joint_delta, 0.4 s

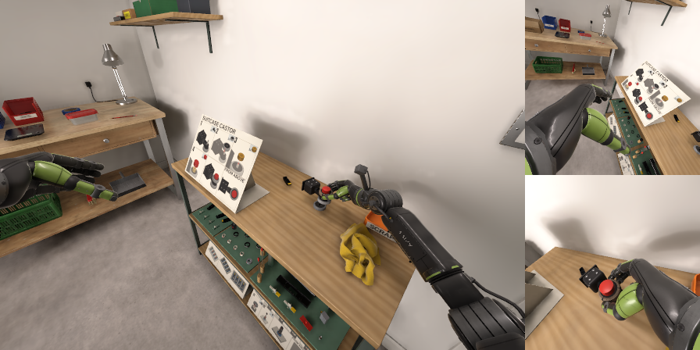R joints 42 35 -29 72 -129 41 -117, 688 -260 92, 40 71 -58, 85 -53 -6, 38, tips 15 21 124, 24 78 125, 5 70 124, -10 43 56, -22 42 51. L joints 38 73 1 136 67 -86 104, 425 284 351, 50 -56 -66, -74 -67 0, 96, tips 15 12 123, 21 -106 124, 4 -106 125, -13 -107 122, -28 -104 102. Torso joints 387. Base. Camera 106 -7 575, 83 -2 -56, -3 -100 0

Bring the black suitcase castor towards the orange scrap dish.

R498502501503501499500485t504534488i498476495m501491497r500500500l501499500 L501501501502502499501500 B499499500
